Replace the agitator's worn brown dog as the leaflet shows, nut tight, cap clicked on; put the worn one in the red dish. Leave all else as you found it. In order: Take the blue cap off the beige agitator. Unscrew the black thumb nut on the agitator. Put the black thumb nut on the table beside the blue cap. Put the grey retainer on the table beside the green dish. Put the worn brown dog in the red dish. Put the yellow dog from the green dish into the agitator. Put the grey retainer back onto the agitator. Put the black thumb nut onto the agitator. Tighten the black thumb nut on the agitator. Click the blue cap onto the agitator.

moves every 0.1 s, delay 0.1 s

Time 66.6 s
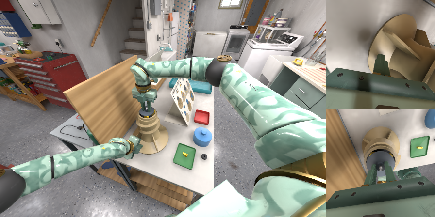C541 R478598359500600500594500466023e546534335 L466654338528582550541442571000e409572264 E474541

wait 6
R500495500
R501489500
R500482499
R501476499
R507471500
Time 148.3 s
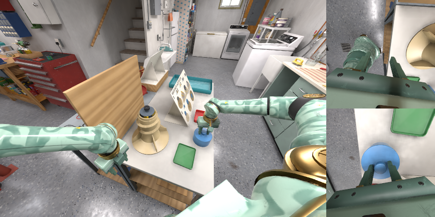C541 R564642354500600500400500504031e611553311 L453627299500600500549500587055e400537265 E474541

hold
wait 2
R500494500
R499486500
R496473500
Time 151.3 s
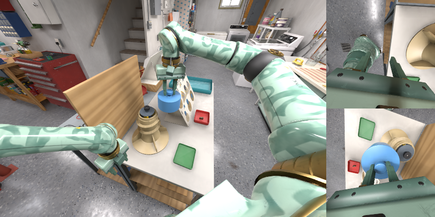C541 R507571357500600500401500484030e574530332 L453627299500600500549500587055e400537265 E474541

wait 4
R500499499
hold
hold
R497495499
R493492499
R481490500
R469491501
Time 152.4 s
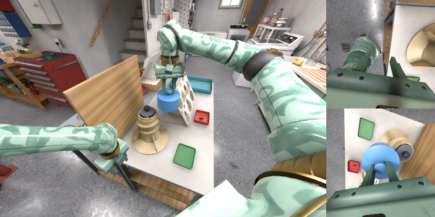C541 R506569357500600500401500484030e573529332 L453627299500600500549500587055e400537265 E474541

R460495503
R457500503501500500500
R458506502
R463511502
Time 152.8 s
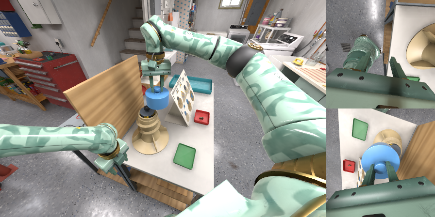C541 R491567358500600499401500484030e558526334 L453627299500600500549500587055e400537265 E474541

R474517501
R485521501
R494524500
R499523500
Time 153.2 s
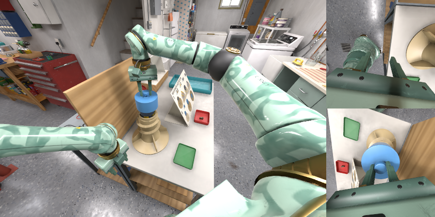C541 R480573359501600500401501484030e547530334 L453627299500600500549500587055e400537265 E474541

R500520500
R500517499
R500512499
R501509499
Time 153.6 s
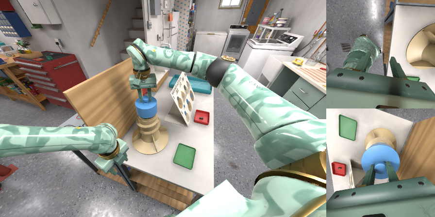C541 R479583359500600500401500484030e547535334 L453627299500600500549500587055e400537265 E474541

R501506500
R501506500
R500506499
R500505499
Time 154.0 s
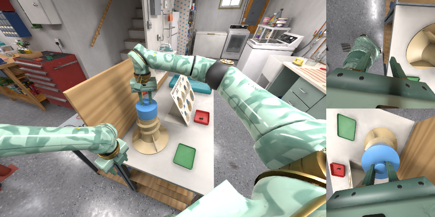C541 R479586359500600500401500484030e547537335 L453627299500600500549500587055e400537265 E474541

R500504499
R500504499
R500504499
R500506499
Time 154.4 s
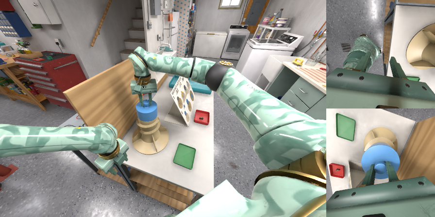C541 R479588359500600500401500484030e547538335 L453627299500600500549500587055e400537265 E474541

R500508500
R500509500
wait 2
R500505499
R500503499
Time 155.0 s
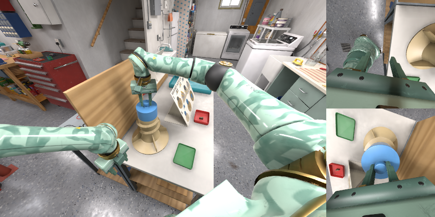C540 R479589359500600500401500484030e547539335 L453627299500600500549500587055e400537266 E474541

R500500499
R500498499
R500497499
R500496499
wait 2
R500496499500500500525
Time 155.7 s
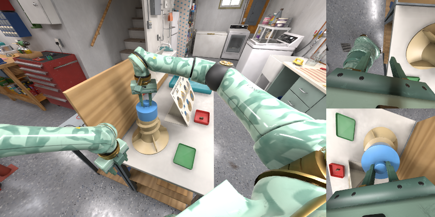C541 R479589359500600500401500484030e547538335 L453627299500600500549500587055e400537265 E474541

hold
hold
hold
R501498499
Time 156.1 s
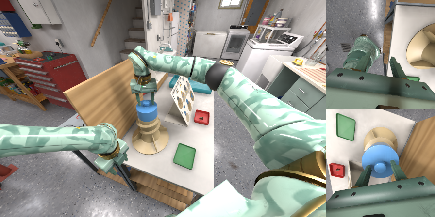C541 R479588359500600500401500484055e547538335 L453627299500600500549500587055e400537265 E474541

R501493499
R500484499
R500476499
R503472499
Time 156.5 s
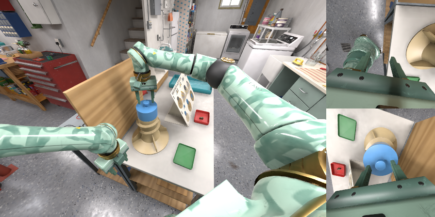C541 R479583359500600500401500484055e547536335 L453627299500600500549500587055e400537265 E474541

R508472499
R519475498
R533480497
R547486497
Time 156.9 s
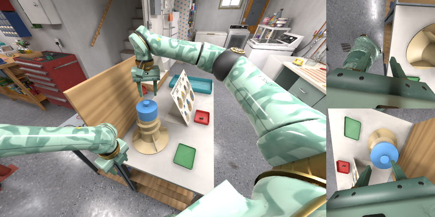C541 R484572358500600500401500484055e551529334 L453627299500600500549500587055e400537265 E474541

R556491496
R557495495
R552498495
R544500496
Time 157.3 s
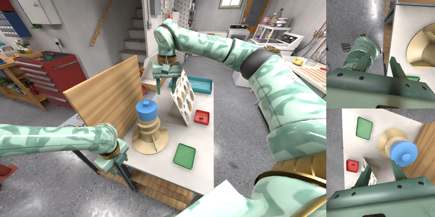C541 R504569357499600501401500484055e571527332 L453627299500600500549500587055e400537265 E474541

R535502497
R526502497
R517501498
R509500499
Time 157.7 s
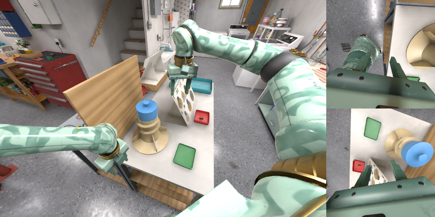C541 R520569356500600501401500484055e585529328 L453627299500600500549500587055e400537265 E474541

hold
hold
hold
hold
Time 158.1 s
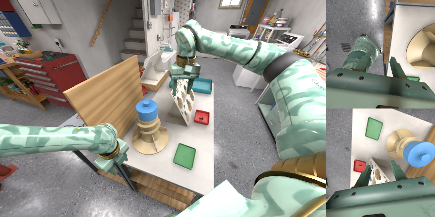C541 R521570356500600500401500484055e587529327 L453627299500600500549500587055e400537265 E474541

hold
hold
hold
hold
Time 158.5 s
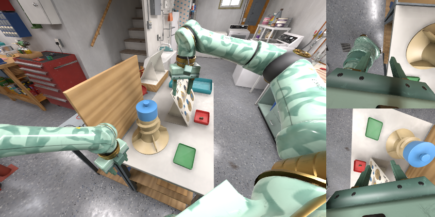C541 R521570356500600500401500484055e586529327 L453627299500600500549500587055e400537265 E474541

hold
hold
hold
hold
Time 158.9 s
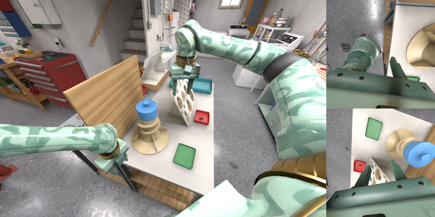C541 R521570356500600500401500484055e586529327 L453627299500600500549500587055e400537265 E474541

done
